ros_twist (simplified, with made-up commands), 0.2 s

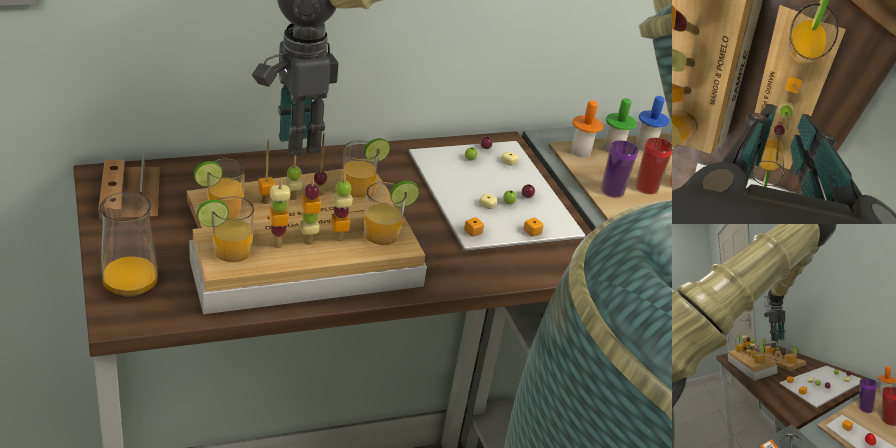R 765 -28 138, 0 0 -100, 96 -29 0, 32. Base. Camera -300 770 955, 62 -51 -59, -60 -80 7

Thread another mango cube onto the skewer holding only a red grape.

twist: {linear: {x: -0.054, y: -0.052, z: 0.163}, angular: {x: 0.01, y: -0.01, z: 0.06}}
gripper: {position: 0.032}
cmd_vel: {linear: {x: 0.000, y: 0.000}, angular: {z: 0.00}}
